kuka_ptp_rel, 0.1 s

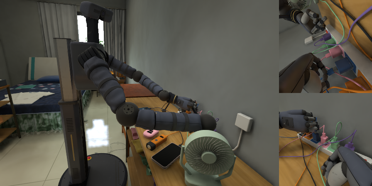R joints 36 44 -24 58 99 -71 -26, 578 -337 39, -23 57 -79, 92 38 0, 0, tips 21 44 80, 17 48 125, 6 43 75, -10 40 66, -21 35 61. L joints 64 -6 -94 57 -24 -30 21, 687 -197 110, 96 4 -27, -5 100 -4, 0, tips 16 -39 107, 19 -52 109, 7 -45 63, -10 -43 56, -22 -41 51. Torso joints 680. Base. Camera 182 -942 442, 17 95 -28, 99 -17 3

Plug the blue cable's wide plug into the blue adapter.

R: PTP_REL {A1 0.02, A2 -0.01, A3 0.00, A4 -0.05, A5 0.00, A6 -0.01, A7 -0.02}
L: PTP_REL {A1 -0.09, A2 -0.08, A3 0.05, A4 -0.24, A5 -0.18, A6 0.14, A7 0.10}
